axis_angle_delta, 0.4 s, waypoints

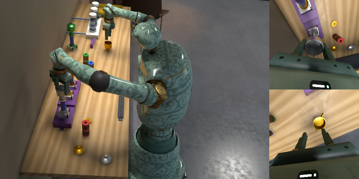R 380 -600 136, 0 0 -100, -31 -95 0, 50. L 579 139 217, 0 0 -100, -83 56 0, 56. Base. Camera 289 1364 1259, -6 -77 -63, -100 0 9

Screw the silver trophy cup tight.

right position: 0.0 0.0 0.0
left position: 0.0 0.0 0.1; rotation: 0.00 0.04 -1.00 4.7; gripper: 4.6
base: 0.0 0.0 0.0
